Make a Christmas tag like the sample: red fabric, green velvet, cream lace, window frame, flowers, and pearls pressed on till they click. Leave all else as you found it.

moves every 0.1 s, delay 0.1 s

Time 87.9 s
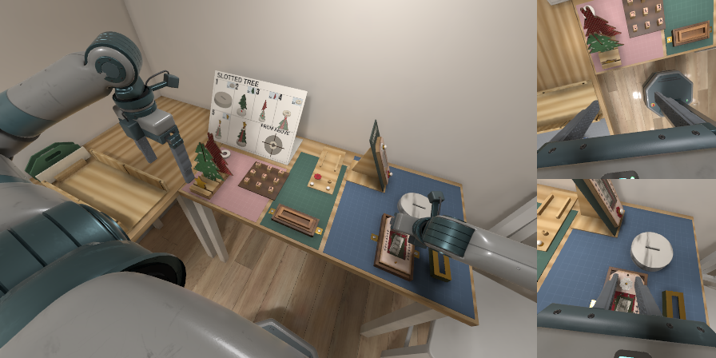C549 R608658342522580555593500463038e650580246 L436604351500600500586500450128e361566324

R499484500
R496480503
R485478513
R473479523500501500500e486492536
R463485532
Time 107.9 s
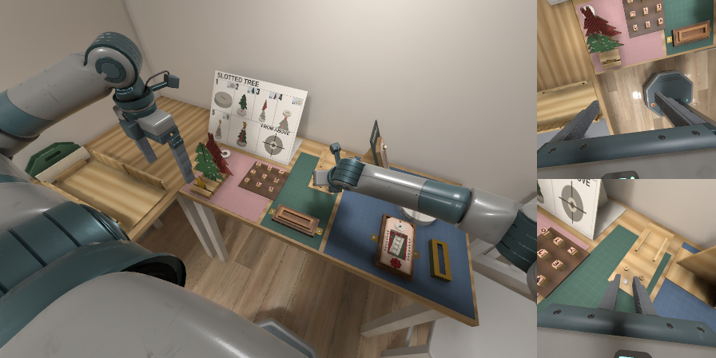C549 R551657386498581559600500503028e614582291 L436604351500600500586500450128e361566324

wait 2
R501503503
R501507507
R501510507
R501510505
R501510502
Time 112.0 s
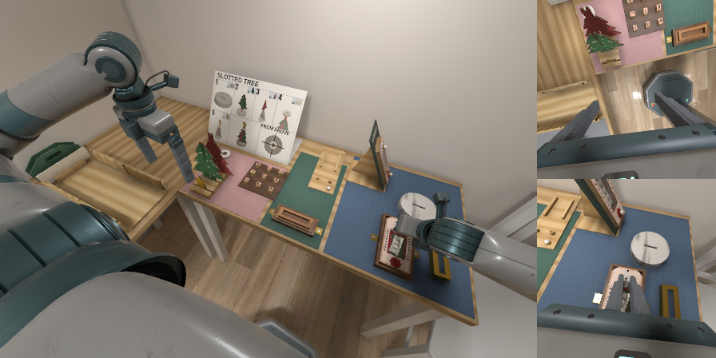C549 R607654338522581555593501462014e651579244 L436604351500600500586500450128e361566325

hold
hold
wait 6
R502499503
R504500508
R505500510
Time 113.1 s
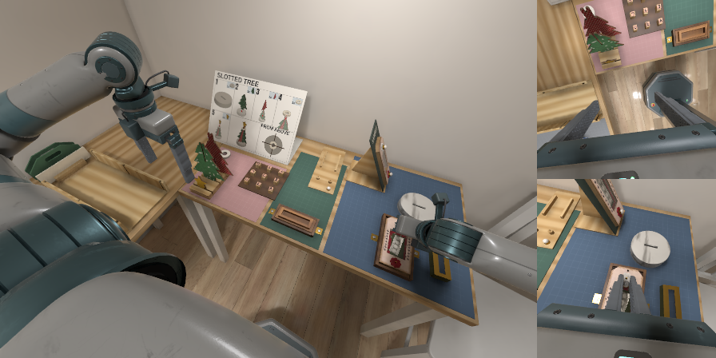C549 R607655339522581555593500462014e651580244 L436604351500600500586500450128e361566324

R505500510
R504499506
hold
hold
hold
R500501499
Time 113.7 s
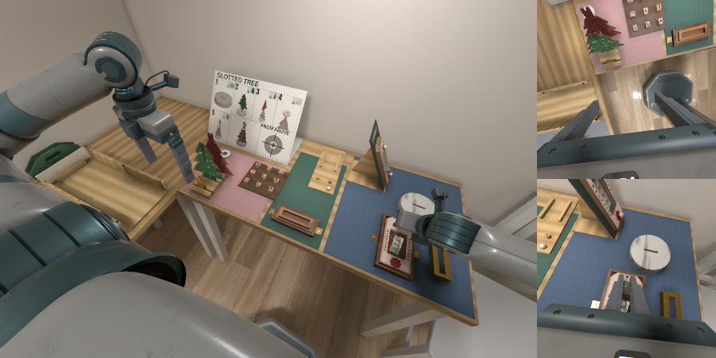C549 R608655343522581555593501462014e651579246 L436604351500600500586500450128e361567324

R500503499
R500505498
R501505498
R501505498
R501505499
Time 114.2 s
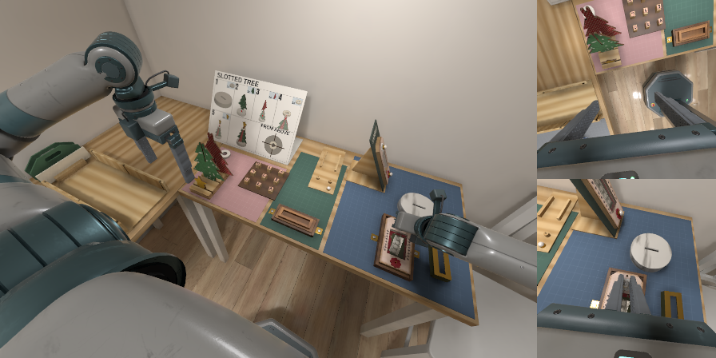C549 R608657342522580555593501463014e650580246 L436604351500600500586500450128e361567324

R500507499
R500509499e498502503
R500511498
R501512498
R501513498
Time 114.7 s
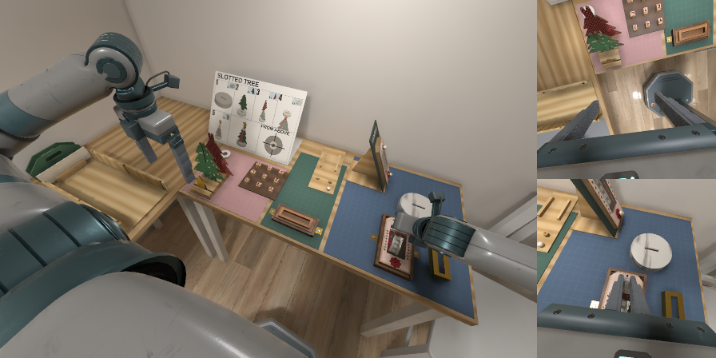C549 R609658343522580556593500462014e651581246 L436604351500600500586500449128e361566325

R501500499500500500500
R501500499499500500500
hold
hold
hold
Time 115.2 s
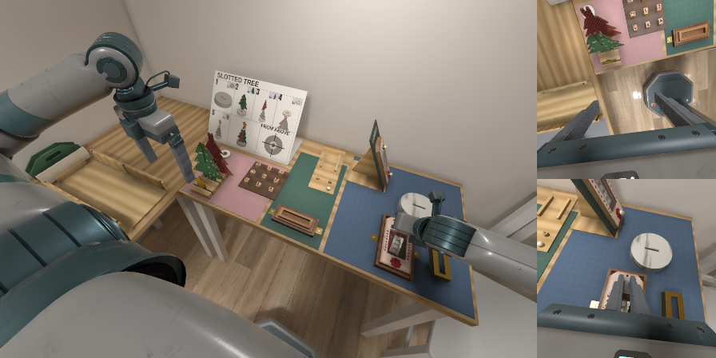C549 R608658343522580556593500463014e650581246 L436604351500600500586500450128e361566324

hold
R500500498500500500514
R500500498499500500500
hold
hold
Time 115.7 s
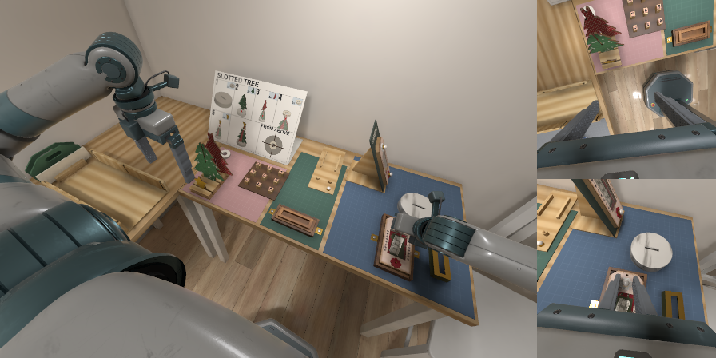C549 R608658342522580555593500463028e650581246 L436604351500600500586500450128e361567324

hold
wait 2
R500495499
R500490499
R498483501
R494479504
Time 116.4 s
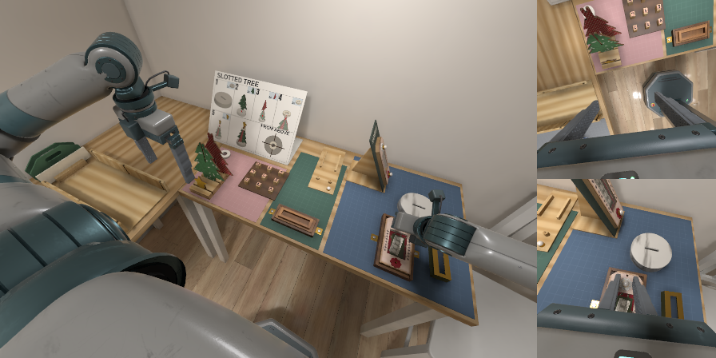C549 R608657342522581555593500463028e650580246 L436604351500600500586500450128e361567324

R482478514500498500500e494489521
R468481525500495501500e487490534
R457487535500493501500e479495545
R451494539499493500500e474499549
R449498540499493500500e468503551
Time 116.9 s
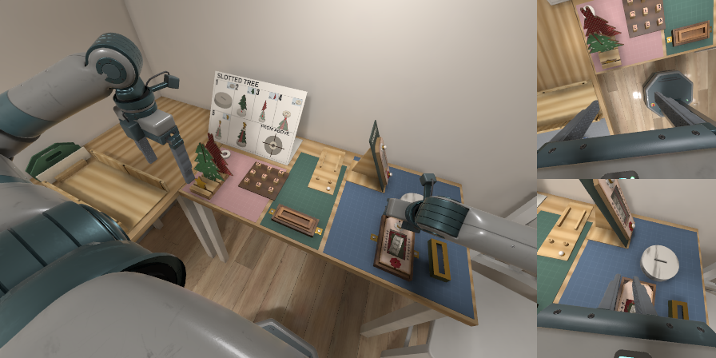C549 R599649350519581556594500467028e647577256 L436604351500600500586500449128e361567324

R449498540499493500500e465504549
R449498539500493500500e465503545
R449499539500493500500e463502543
R449501539500493501500e461502541
R450504538500493501500
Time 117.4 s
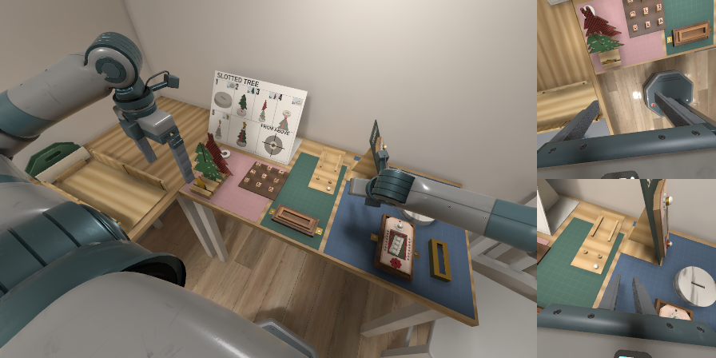C549 R576648368513582556597500477028e632577277 L436604351500600500586500450128e361566324

R457508533500494501500
R467513524500495500500
R481517514
R492518505
R499513500
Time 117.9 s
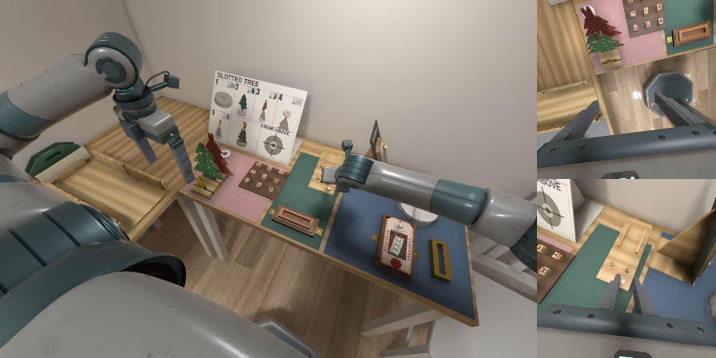C549 R559653382508582556599500485028e617581290 L436604351500600500586500450128e361566324

R500506499
hold
hold
hold
hold
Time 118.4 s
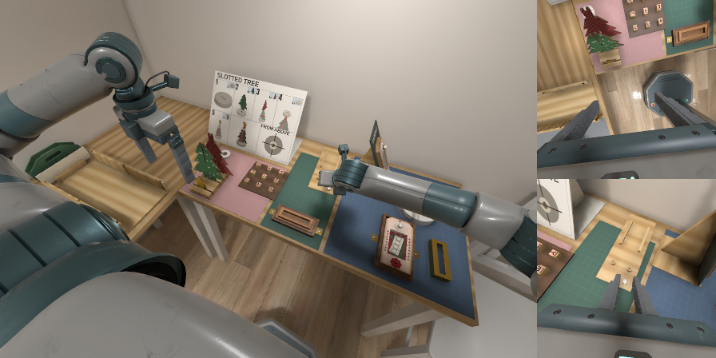C549 R558657382508582557599500486028e616583290 L436604351500600500586500449128e361566324

R501499498
hold
hold
hold
R501503503
R501508506
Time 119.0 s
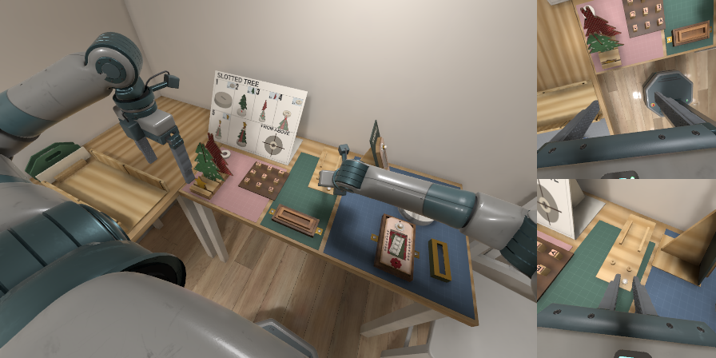C549 R558657382508582557599500486028e616583289 L436604351500600500586500449128e361566324

R501511507
R501511504
R500510501
R500509499e496502502
R500505499e497501502
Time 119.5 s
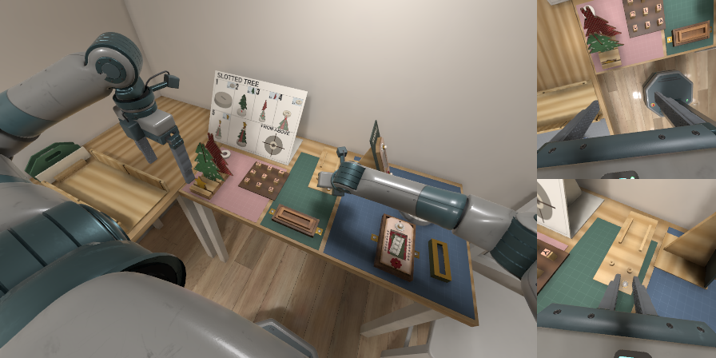C549 R559662385508582556599500486028e614586290 L436604351500600500586500450128e361566324

hold
hold
R500499499
hold
R500499499500500500472
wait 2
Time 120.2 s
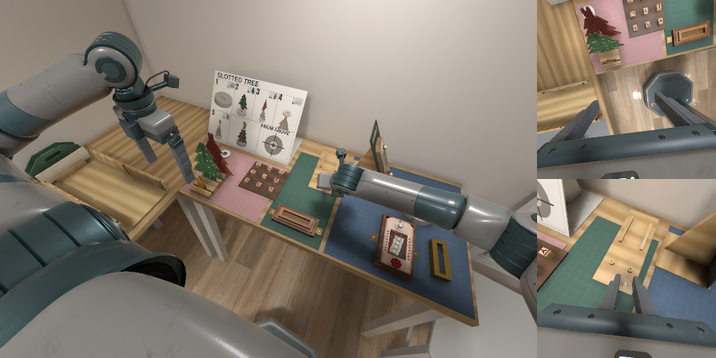C549 R558663385508582557599500486016e613586290 L436604351500600500586500450128e361566324

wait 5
R501498498
hold
hold
hold
R500495499
R500490499
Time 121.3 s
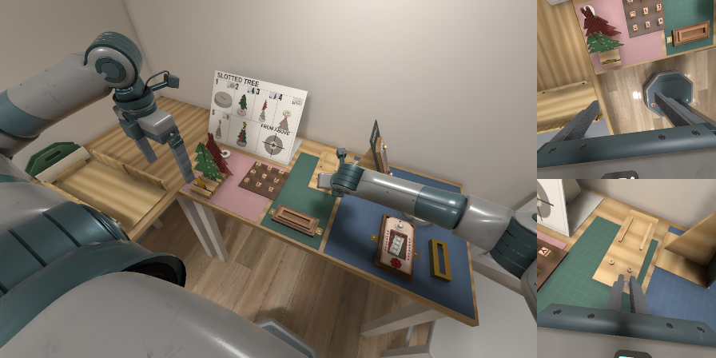C549 R559663385508582556599500486014e613586290 L436604351500600500586500450128e361566324

R500482498
R502476495
R507470486500499500500
R512467474
R519474460500498500500e535483477
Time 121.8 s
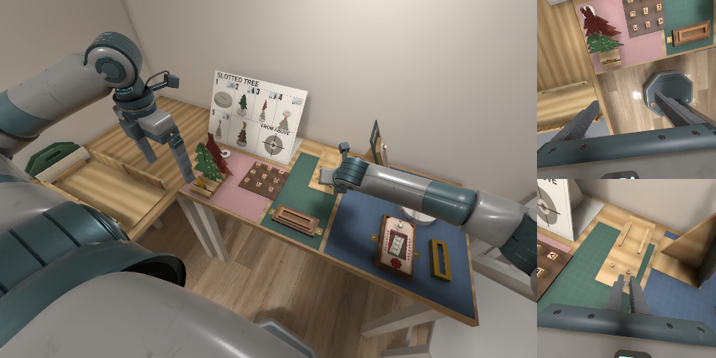C549 R559655383508582557599500486014e616582290 L436604351500600500586500450128e361566324

R523485448500497500500e539490468
R526495442499497500500e541493462
R526499440499497500500e540498457
R527500439499497500500e538497455
R527501439499497500500e537499451
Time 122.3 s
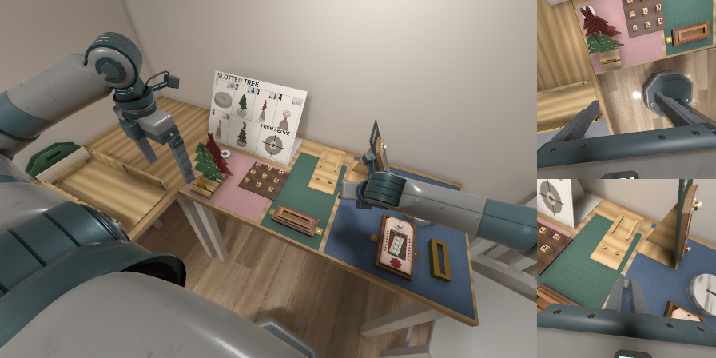C549 R569648363506582557599500490014e633577276 L436604351500600500586500449128e361566324

R527501439500497500500e535499448
R527501439500496500500e533497445
R527500439500496500500e530495443
R527501439499497500500e528495440
R526502440499497501500e525494437
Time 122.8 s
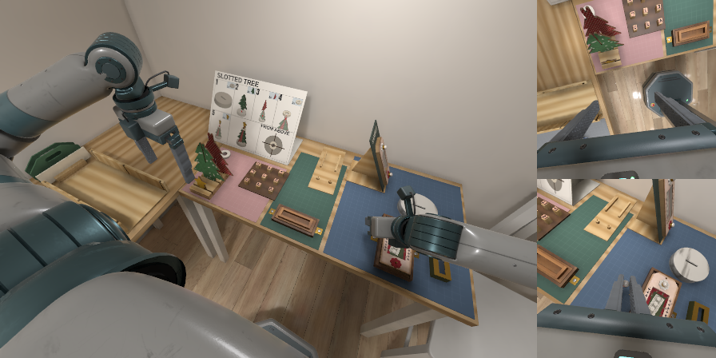C549 R581648336503582558600500495014e649576252 L436604351500600500586500449128e361567324

R526503441499497500500e522493435
R523506447500497500500e517494439
R520509455500498500500
R513515471
R506517485
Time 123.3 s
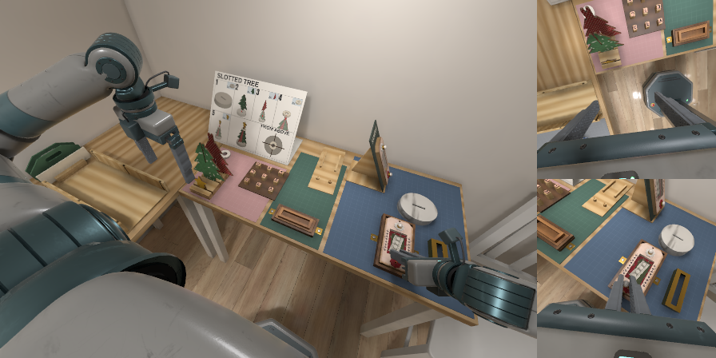C549 R592650312500582557600500500014e658574225 L436604351500600500586500449128e361567325

R502514495
hold
hold
hold
hold
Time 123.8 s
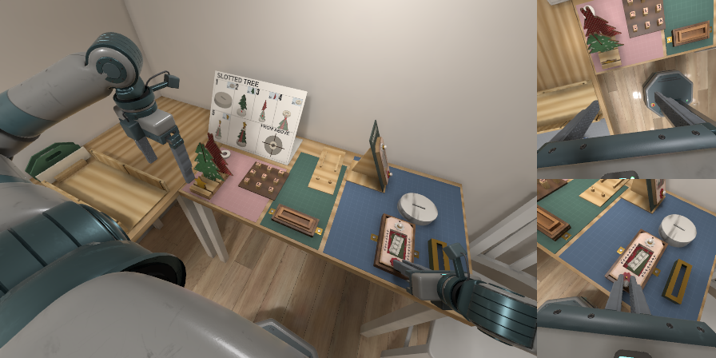C549 R593655309500582557600500500014e658577220 L436604351500600500586500450128e361567324

hold
R500499499500499500500
hold
R500499499
hold
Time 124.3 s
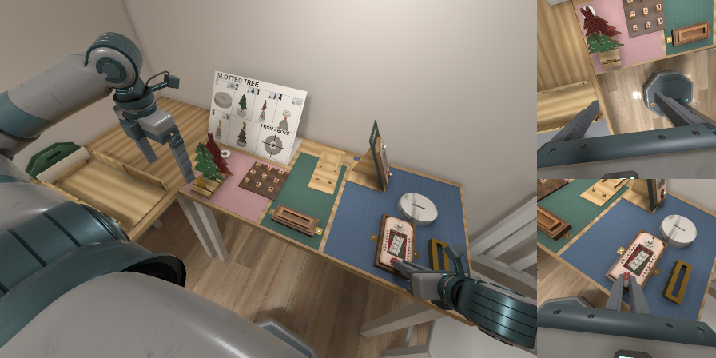C549 R593655309499582557600500501014e658576220 L436604351500600500586500450128e361567325

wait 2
R500500504
R500500508
R500500511
R500500511
R500499507
R500499503
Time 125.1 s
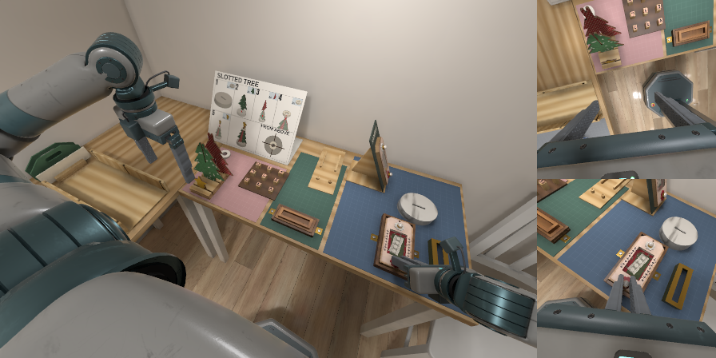C549 R593656312499582557600500501014e658577223 L436604351500600500586500450128e361566325

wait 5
R500500499
hold
hold
hold
R500501499
R500503498e500500501
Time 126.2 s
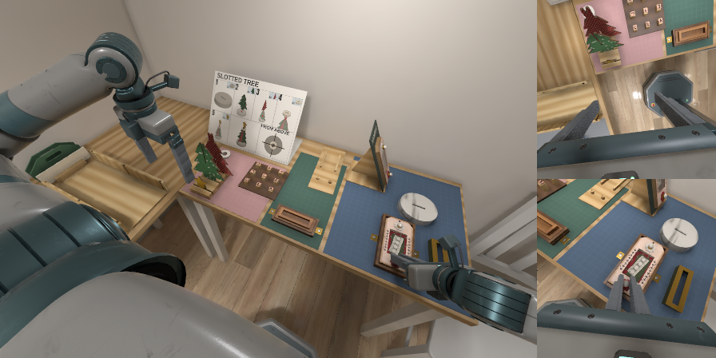C549 R593656313499582557600500501014e657577224 L436604351500600500586500450128e361567325

R500505498e499501502
R500506499e499502502
R500506499e499502502
R500507498
R500509498
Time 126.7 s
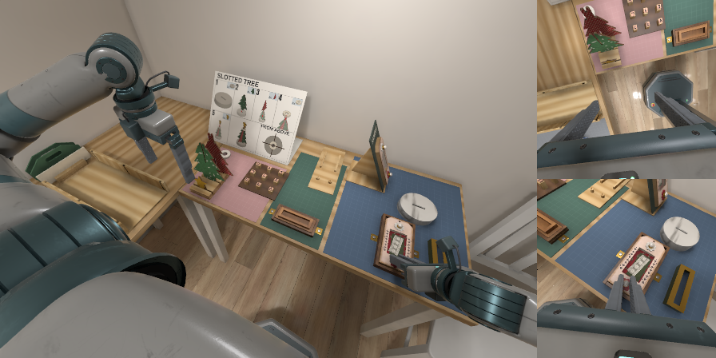C549 R593657313500582557600500501014e657577224 L436604351500600500586500450128e361567325

R500511498
R500513499
R501500499500500500500
R500500499499500500500
hold
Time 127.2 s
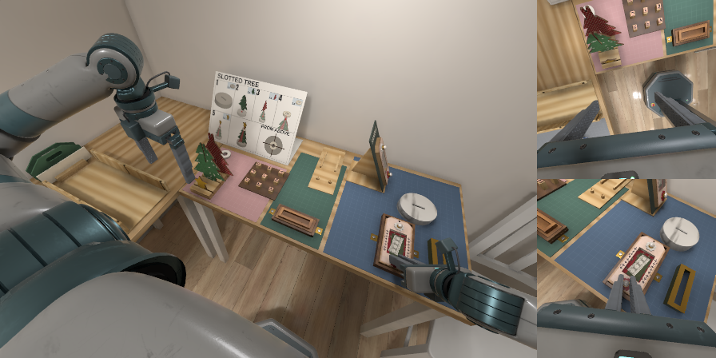C549 R594658314500581559600500501014e657578224 L436604351500600500586500449128e361567325

hold
hold
hold
R500500498499500500514
hold
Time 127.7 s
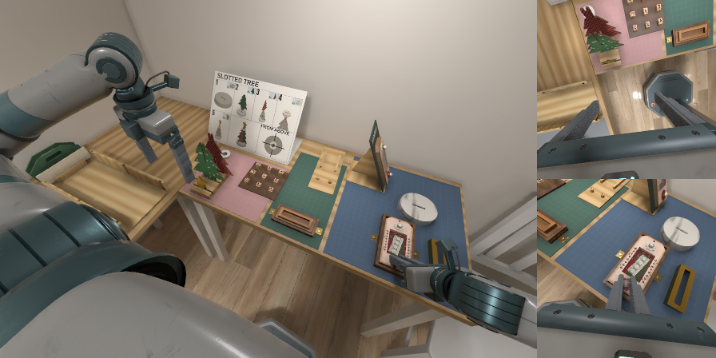C549 R593658313500582558600500501014e657578224 L436604351500600500586500450128e361567325

hold
R500500499
hold
hold
R500495499
R500491499
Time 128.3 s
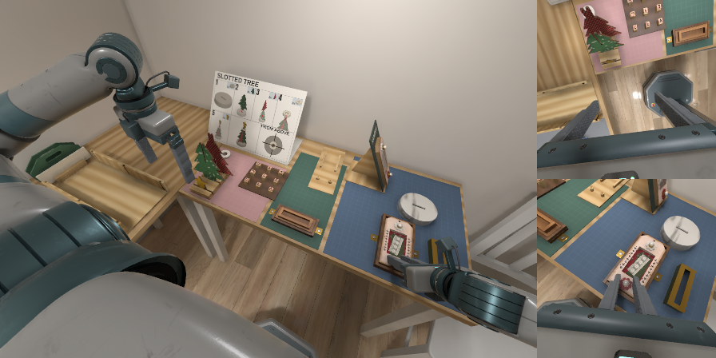C549 R593658313500582557600500501028e657578224 L436604351500600500586500450128e361567325

R500484499
R501478500500500500526
R502467502e504478503
R503457506500500500540e505470506
R504451508500500500533e504467507
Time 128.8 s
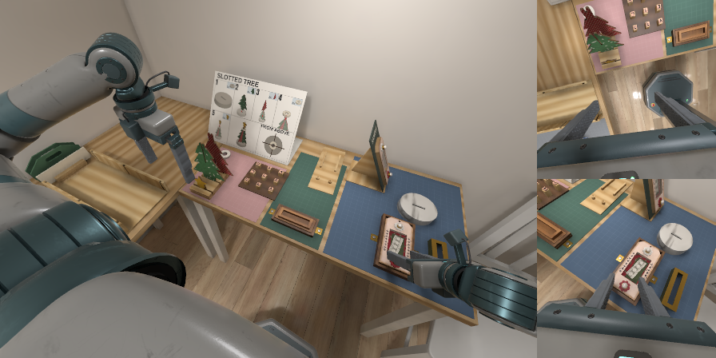C549 R594647314500582557600500501076e659571225 L436604351500600500586500450128e361567325

R504452509500500500524e504467506
R504461508
R502472506
R501484503
hold
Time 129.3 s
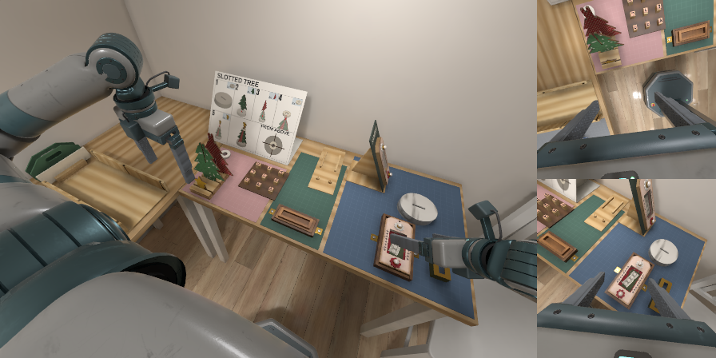C549 R595631318500582557600500501100e660561226 L436604351500600500586500449128e361567324

hold
hold
hold
hold
hold
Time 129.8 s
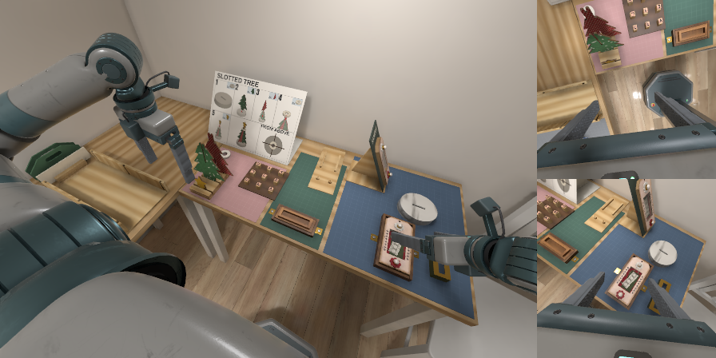C549 R595630318500582557600500501100e660560226 L436604351500600500586500450128e361567324

hold
hold
hold
hold
hold
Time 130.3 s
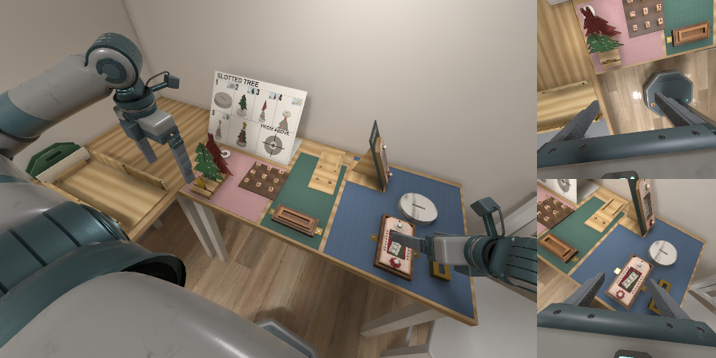C549 R595631318500582557600500501100e660560226 L436604351500600500586500450128e361567324

done
